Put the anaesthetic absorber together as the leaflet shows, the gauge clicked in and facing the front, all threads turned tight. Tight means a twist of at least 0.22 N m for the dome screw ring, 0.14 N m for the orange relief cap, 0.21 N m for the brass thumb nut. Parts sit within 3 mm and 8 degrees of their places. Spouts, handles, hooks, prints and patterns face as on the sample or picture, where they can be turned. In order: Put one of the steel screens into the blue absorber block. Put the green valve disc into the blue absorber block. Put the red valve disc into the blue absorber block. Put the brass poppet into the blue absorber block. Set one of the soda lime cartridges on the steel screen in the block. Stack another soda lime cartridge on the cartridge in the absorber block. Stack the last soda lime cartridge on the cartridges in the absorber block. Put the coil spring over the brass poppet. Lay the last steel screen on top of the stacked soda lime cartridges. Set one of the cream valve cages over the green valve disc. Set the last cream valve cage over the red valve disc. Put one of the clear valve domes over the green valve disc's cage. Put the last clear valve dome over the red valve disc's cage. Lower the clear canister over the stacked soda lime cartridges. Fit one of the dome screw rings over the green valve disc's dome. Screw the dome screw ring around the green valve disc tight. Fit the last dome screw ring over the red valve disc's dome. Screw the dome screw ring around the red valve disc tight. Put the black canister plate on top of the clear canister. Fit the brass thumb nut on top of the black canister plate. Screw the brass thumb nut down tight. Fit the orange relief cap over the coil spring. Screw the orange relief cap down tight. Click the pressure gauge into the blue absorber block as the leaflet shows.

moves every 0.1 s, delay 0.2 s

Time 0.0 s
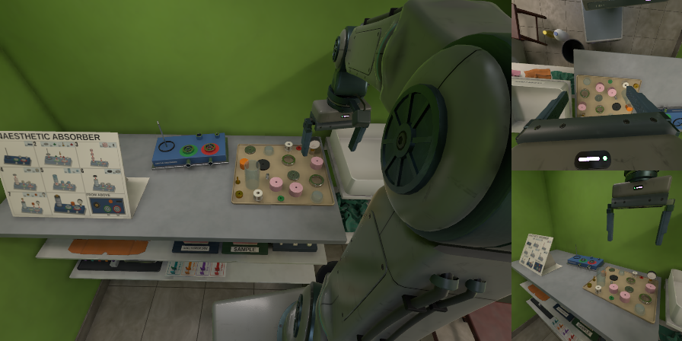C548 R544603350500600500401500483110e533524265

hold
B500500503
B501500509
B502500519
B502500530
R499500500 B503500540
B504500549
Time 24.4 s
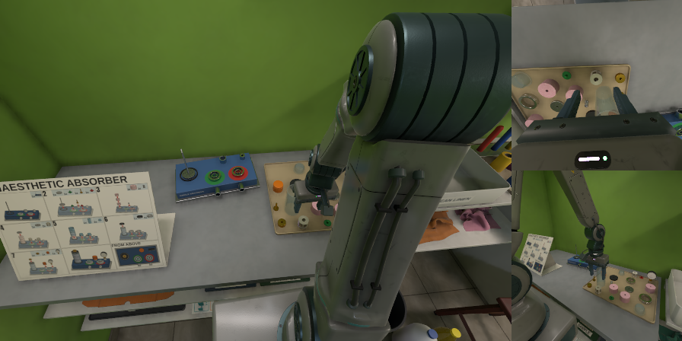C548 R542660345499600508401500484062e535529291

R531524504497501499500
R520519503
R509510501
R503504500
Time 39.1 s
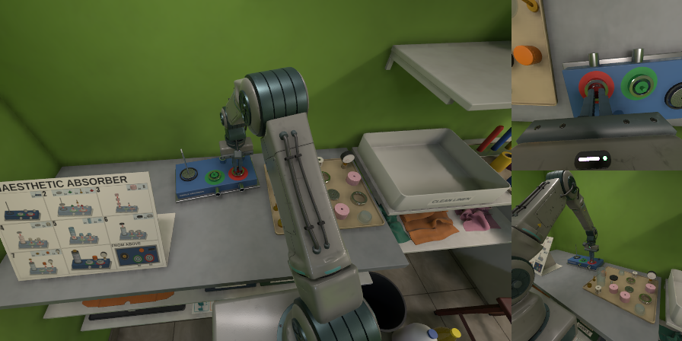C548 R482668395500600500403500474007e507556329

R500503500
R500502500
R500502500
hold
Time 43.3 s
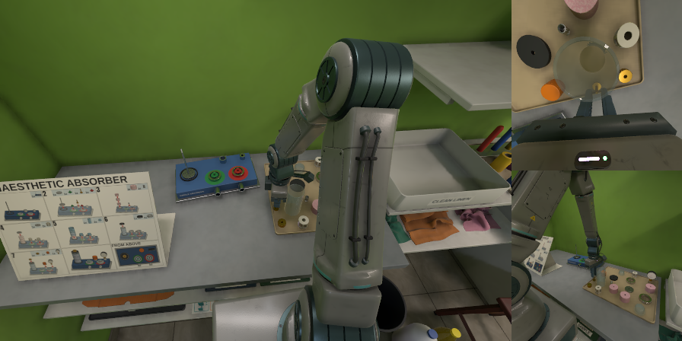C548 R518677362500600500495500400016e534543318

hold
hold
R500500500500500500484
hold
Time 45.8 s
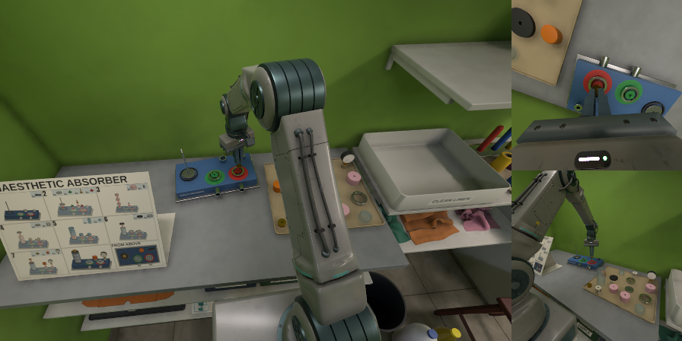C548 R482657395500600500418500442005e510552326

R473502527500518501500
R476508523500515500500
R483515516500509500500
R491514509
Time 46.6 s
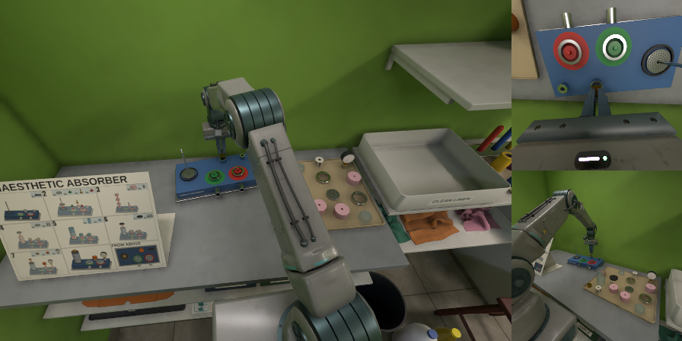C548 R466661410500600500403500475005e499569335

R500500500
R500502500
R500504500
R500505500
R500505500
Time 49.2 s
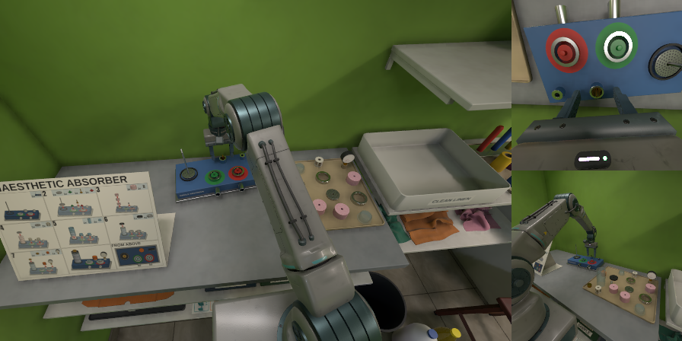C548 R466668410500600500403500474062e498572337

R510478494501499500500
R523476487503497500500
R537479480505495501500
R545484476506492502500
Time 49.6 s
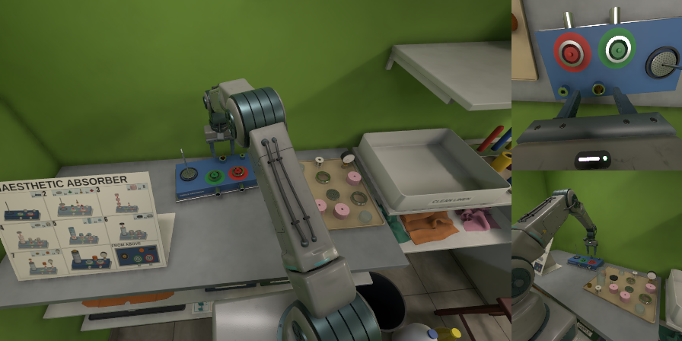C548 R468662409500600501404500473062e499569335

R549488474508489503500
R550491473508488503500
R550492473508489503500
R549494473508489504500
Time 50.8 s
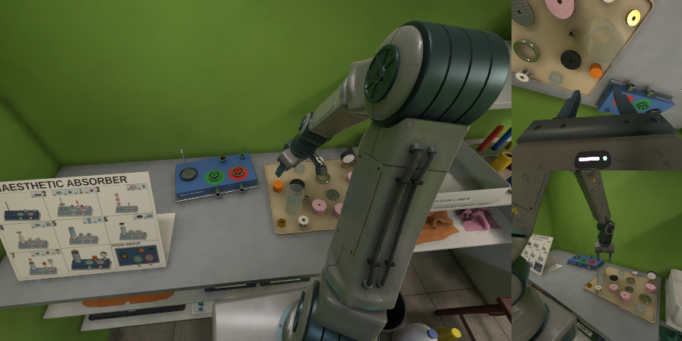C548 R527651378477593527424500434062e544534302

R548506474506489506500
R543517476506489506500
R534531480505489507500
R523543487505490506500
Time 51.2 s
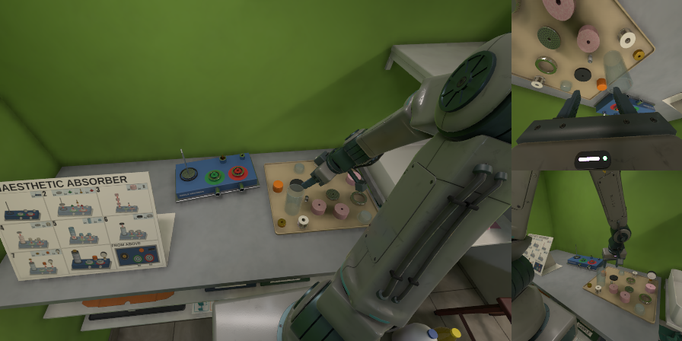C548 R546653368464588531435500424062e561533293

R512545493504492504500
R505537496502496502500
R502524498
hold
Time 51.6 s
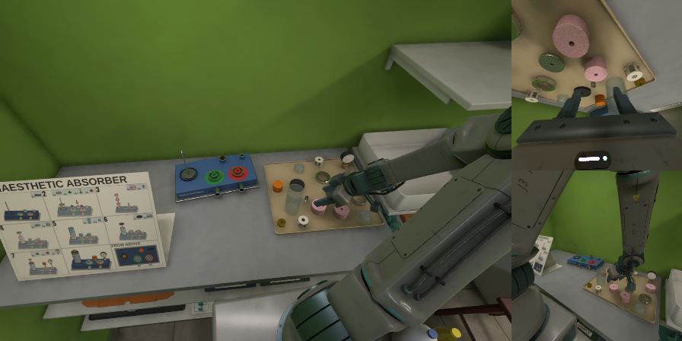C548 R554669363453583530445500416062e584546294

R500503500
hold
hold
R501507499
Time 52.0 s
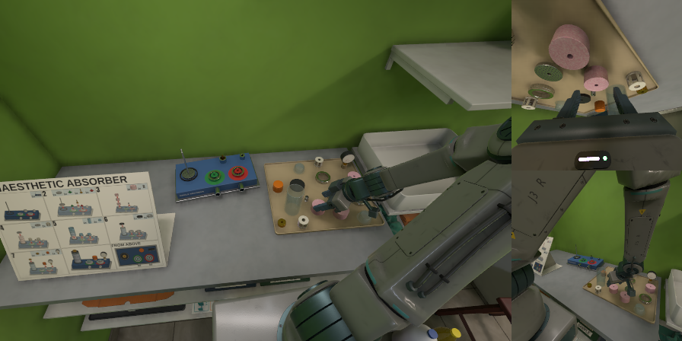C548 R554673362453583530446500416062e590551297

R502515498
R502519499
R501518500
R499512500
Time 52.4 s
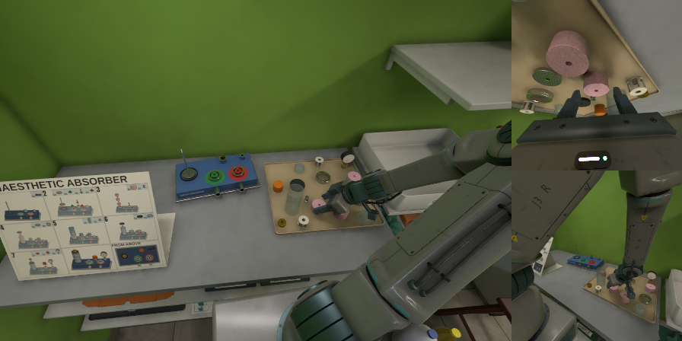C548 R555677362453583530446500416062e592553298

hold
hold
hold
R500500500500500500460
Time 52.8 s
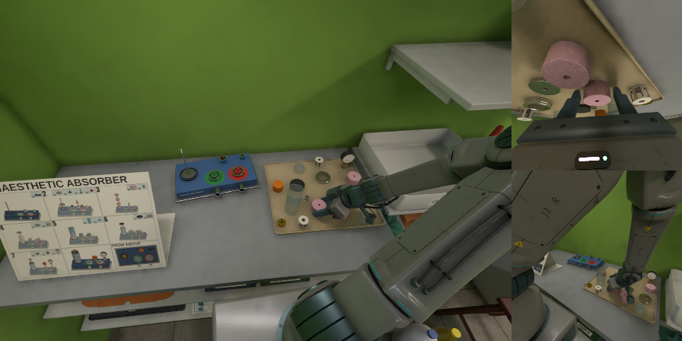C548 R555681362453583530445500416062e595558300

R500500500500500500460
R500500500500500500460
R500500500500500500490
R500494500500500500490
R500485500500500500490
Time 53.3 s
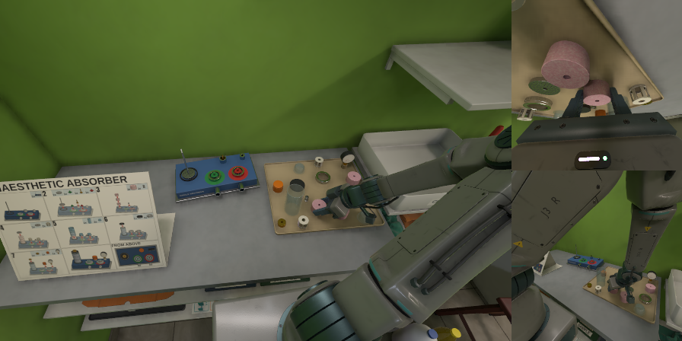C548 R555681362453583530445500416049e595557300

R498470500
R496456501500502500500
R492447502500504500500e457459480
R486445504500506500500e450460479
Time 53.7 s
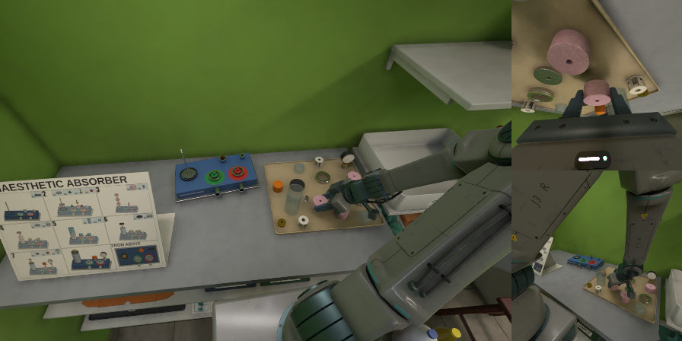C548 R554673362454583531445500416049e591552297

R476450506500506501500
R465458509500506501500
R456469512500507501500
R449480514500507500500
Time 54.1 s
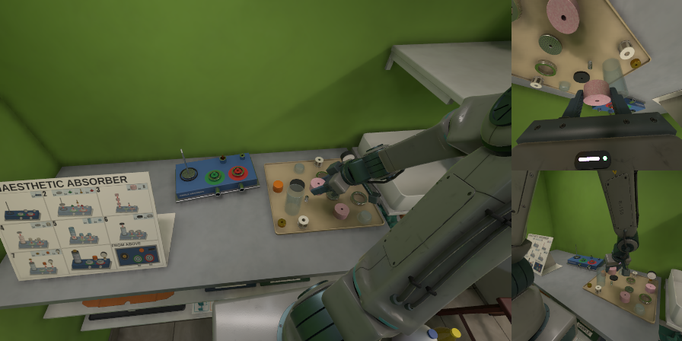C548 R548652364456583534438500421049e573537288

R446487515500507500500
R445489515500507500500
R444489515500507501500
R444489515500507501500
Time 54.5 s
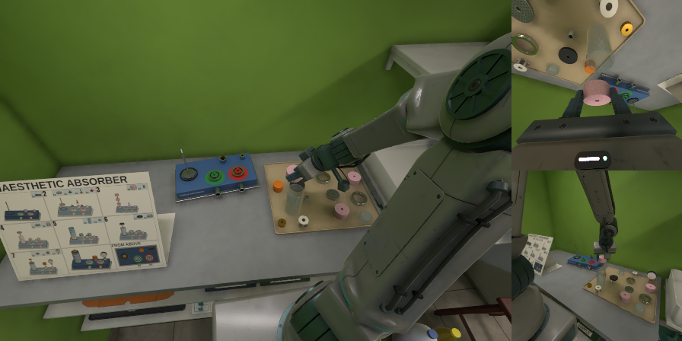C548 R527644369460583538431500428049e557530286

R445490515500507500500
R445490516501507500500
R446490515501507500500
R449490513500506500500e470501509
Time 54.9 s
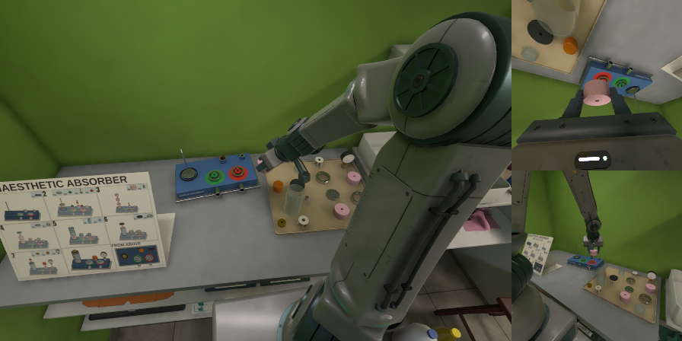C548 R504640375464583542424500435049e545529290

R451491512500506500500e471502508
R453492512500506501500e469503508
R451492512500506501500e466504507
R448491513500507500500e465506508
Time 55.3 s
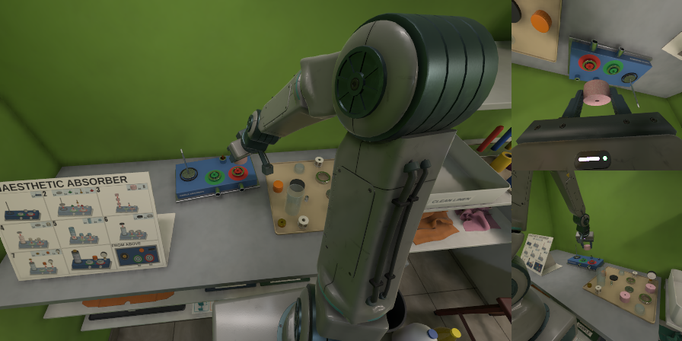C548 R483636380468583546418500442049e533529293

R446492514500507500500e461508508
R444493514500507500500e458511508
R443494514500507501500e456513507
R444497514500507501500e457516508
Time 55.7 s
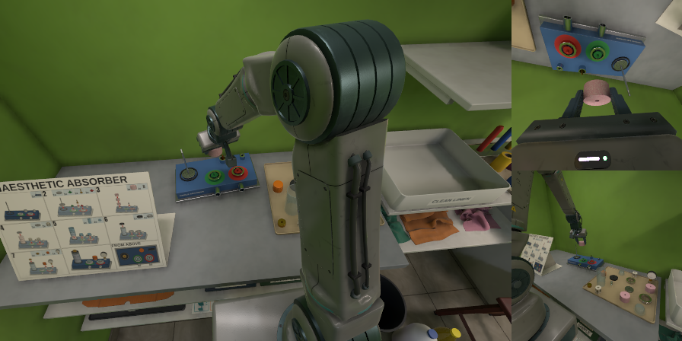C548 R462633386472583548414500450049e518532296

R447501513500506500500
R458506511
R472510507
R487509503
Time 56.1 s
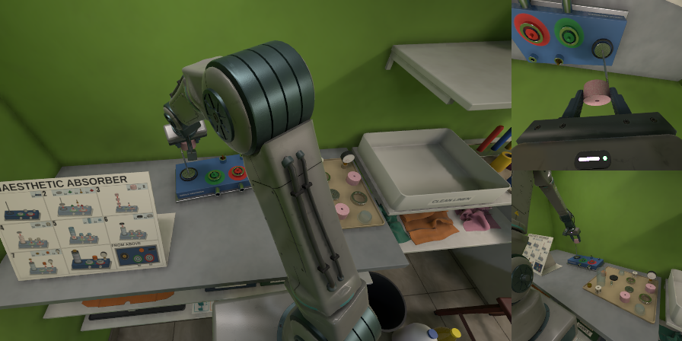C548 R440632391477583550409500458049e501538299

hold
hold
hold
hold
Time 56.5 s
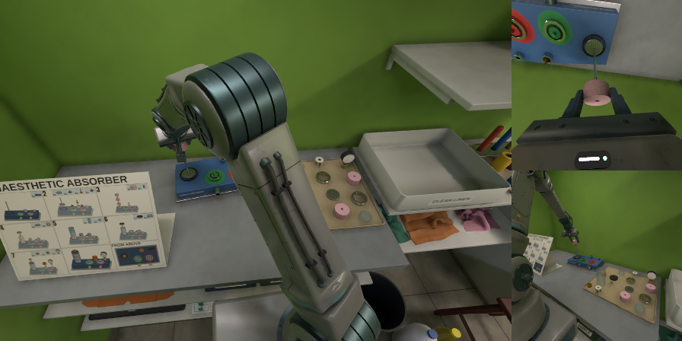C548 R435635392477583550409500458049e494542301

hold
R500500500
R500501501501500500500
R499503501
R499504500501500500500
R500503500
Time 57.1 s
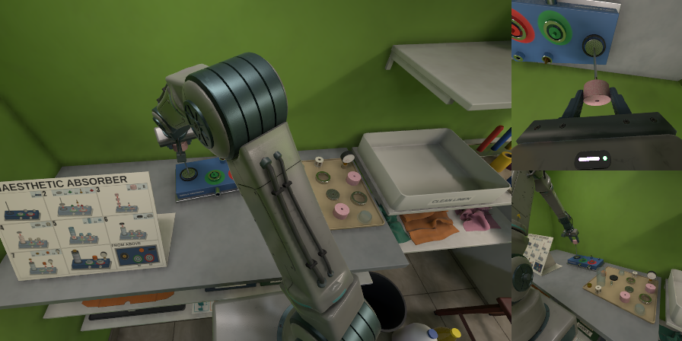C548 R435635392477583551409500458049e494542301

R500502500
R500502500
R500503500
R500504500
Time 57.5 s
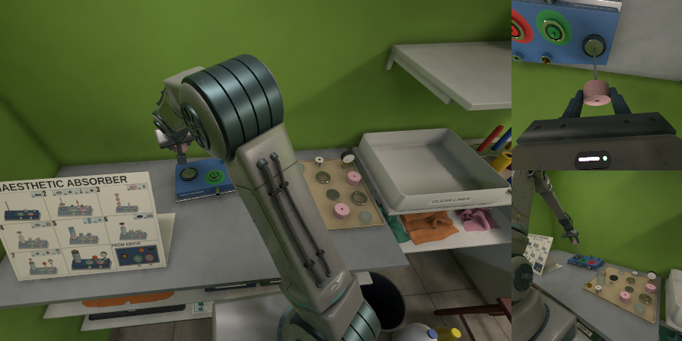C548 R434637392477583551409501458049e493542301

R500499500
R500496500
hold
hold
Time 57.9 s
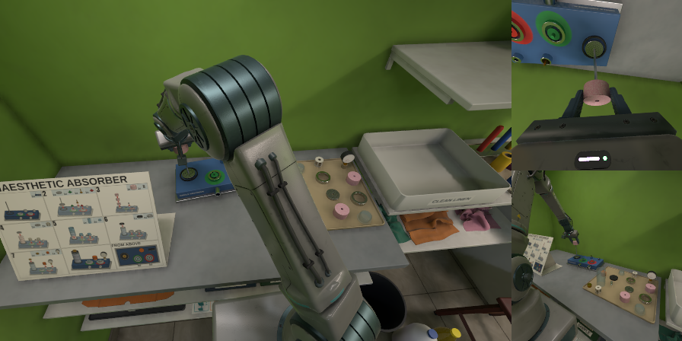C548 R435638392477583551409501458049e493542301

hold
hold
R500499500
hold
R500498500
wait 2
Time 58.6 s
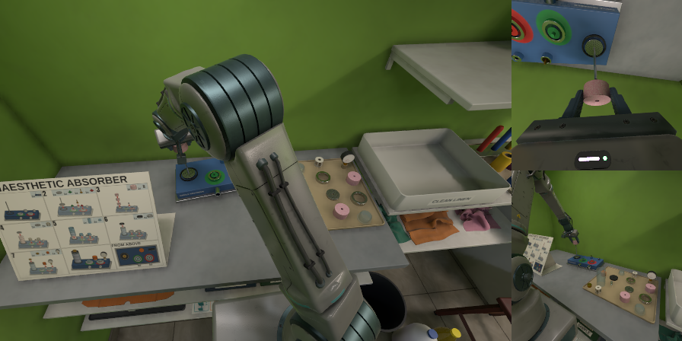C548 R434637392477583551409501458049e493542301

hold
R500500500
R500501500
R500502500
R500503500
R500503500
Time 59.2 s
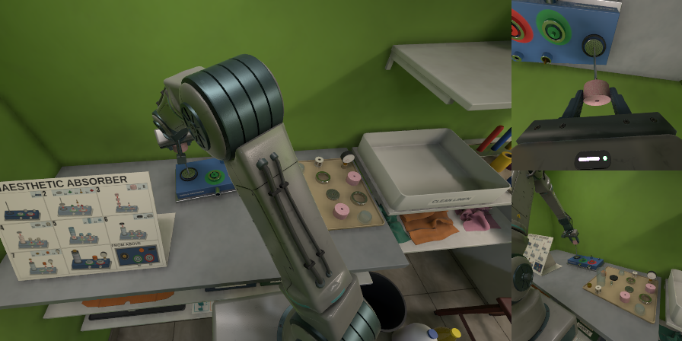C548 R434637392477583551409501458049e493542301

R500504500
R500503500
R500502500
hold
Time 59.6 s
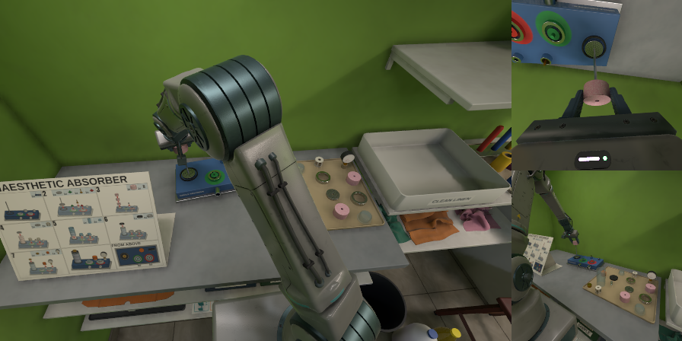C548 R434638392477583551409501458049e493543301

hold
hold
R500504501499500499500
R500509501498500499500
R500517501498500499500
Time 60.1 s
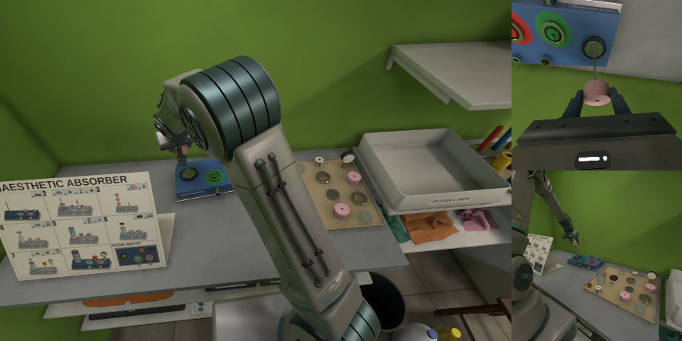C548 R434638392477583551409501458049e493543302

R500522501
R499525501501500501500
R499526502503500501500
R500526502
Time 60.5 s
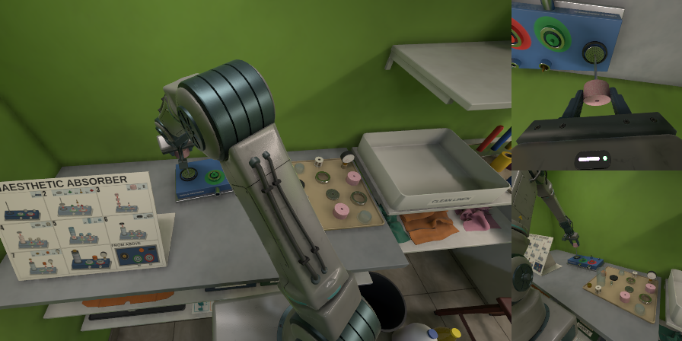C548 R434644392478584549409501458049e490545304

R500526502
R500526502
R500526501
R500526501
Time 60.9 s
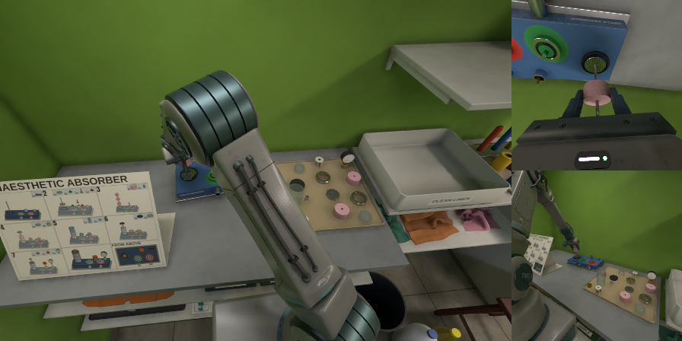C548 R435655392477583551409501458049e486549306

R500525501
R500519502
R500512502
hold
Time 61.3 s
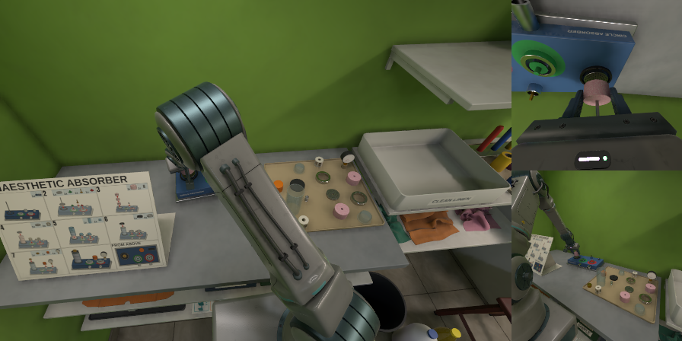C548 R435665392477583551409501458049e481555308

hold
hold
R500500500
hold
hold
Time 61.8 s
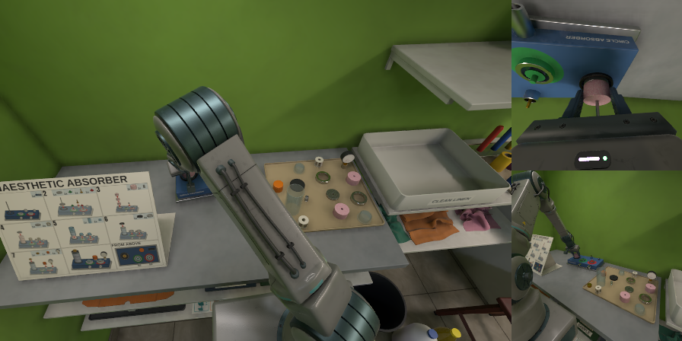C548 R435668392477583551409501458049e479556309

hold
R500500501500500500512
hold
hold
hold
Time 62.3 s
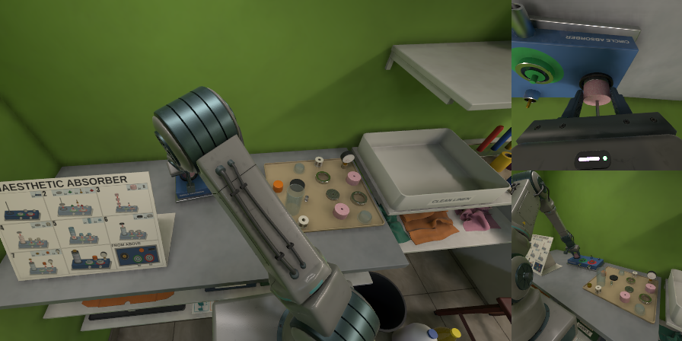C548 R435668392477583551409501458061e479556309

R500496499
R501488500
R507479497500501500500
R520473490499501500500
